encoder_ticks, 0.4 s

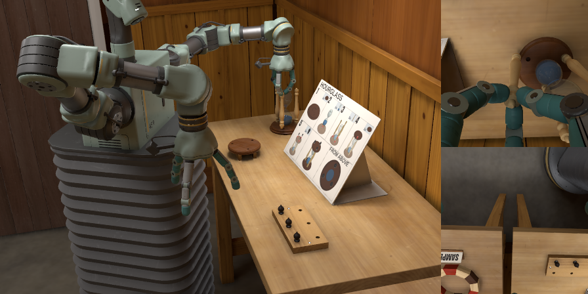R joints -11 129 12 119 -80 84 97, 360 -375 1119, 0 0 -100, 0 100 0, 142, tips 0 -82 147, 71 41 147, -71 41 147. L joints 76 91 -72 84 -128 115 100, 337 647 989, 0 0 -100, -82 57 0, 8, tips 0 10 145, 13 -7 145, -10 -6 145. Torso joints 381. Base. Camera 751 -1375 1710, -29 86 -42, 95 29 -6
1918,3518,2190,3400,1135,3006,3152,142,0,-82,147,71,41,147,-71,41,147,2914,3084,1225,3003,590,3356,3189,8,0,10,145,13,-7,145,-10,-6,145,381,0,0,2048

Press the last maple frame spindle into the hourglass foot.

1918,3518,2190,3400,1134,3006,3152,142,0,-82,147,71,41,147,-71,41,147,2902,3081,1224,2932,594,3336,3159,30,1,-16,127,-24,14,112,26,10,115,381,0,0,2048
